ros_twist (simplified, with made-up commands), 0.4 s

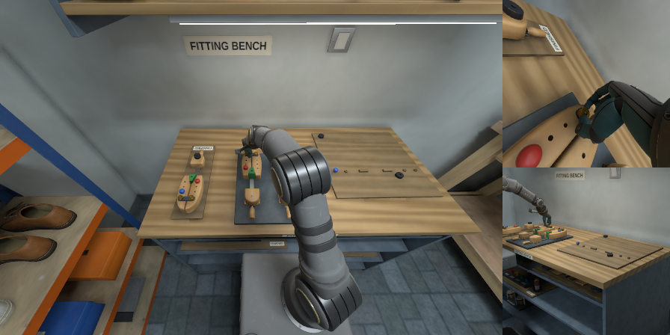R 583 179 59, 0 0 -100, 95 31 0, 6, tips 12 26 91, 15 50 92, 6 38 53. Base. Head 0 49. Camera 17 159 623, 65 0 -76, 0 -100 0

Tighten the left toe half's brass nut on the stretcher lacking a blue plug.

twist: {linear: {x: 0.000, y: 0.000, z: 0.000}, angular: {x: 0.00, y: 0.02, z: -0.29}}
gripper: {position: 0.000}
thumb: {thumb_x: 0.000, thumb_y: 0.000, thumb_z: 0.000}
index: {index_x: 0.000, index_y: 0.000, index_z: 0.000}
middle: {middle_x: 0.000, middle_y: 0.000, middle_z: 0.000}
cmd_vel: {linear: {x: 0.000, y: 0.000}, angular: {z: 0.000}}
head: {pan: 0.00, tilt: 0.00}
